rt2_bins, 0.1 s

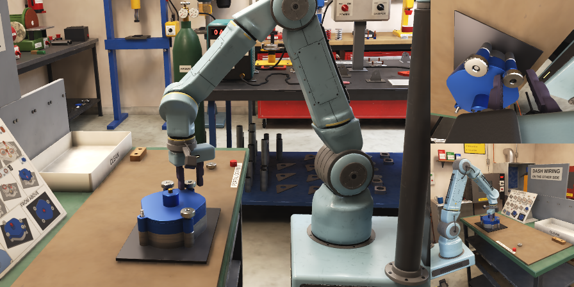R 438 79 102, 1 0 -100, -82 -58 -1, 37. Base. Camera 203 1221 563, 13 -95 -30, -99 -13 -3

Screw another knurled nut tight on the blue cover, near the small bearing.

0 126 129 128 127 128 170 123 128 128 128
